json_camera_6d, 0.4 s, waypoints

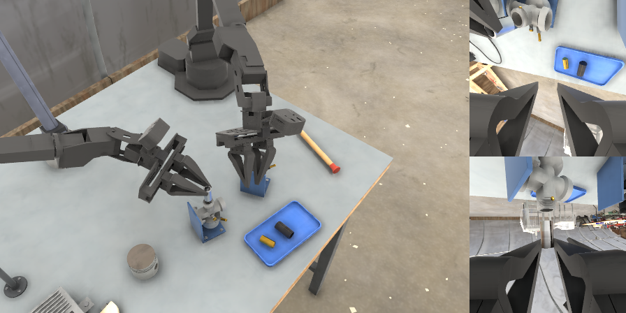R -59 61 750, 89 45 -1, 36 -71 61, 15. L 36 47 743, 4 98 21, 74 -17 65, 25. Camera 748, -1 -66 -75
{"right": {"position": [-0.059, 0.061, 0.750], "rotation": [-0.265, 0.547, 0.794, 0.359, -0.708, 0.608], "gripper": 0.015}, "left": {"position": [0.036, 0.047, 0.743], "rotation": [-0.667, -0.131, 0.734, 0.744, -0.165, 0.647], "gripper": 0.025}}

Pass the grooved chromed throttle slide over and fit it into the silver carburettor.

{"right": {"position": [-0.059, 0.061, 0.749], "rotation": [-0.266, 0.547, 0.794, 0.359, -0.708, 0.608], "gripper": 0.005}, "left": {"position": [0.077, 0.141, 0.766], "rotation": [-0.819, -0.367, 0.440, 0.567, -0.408, 0.716], "gripper": 0.025}}
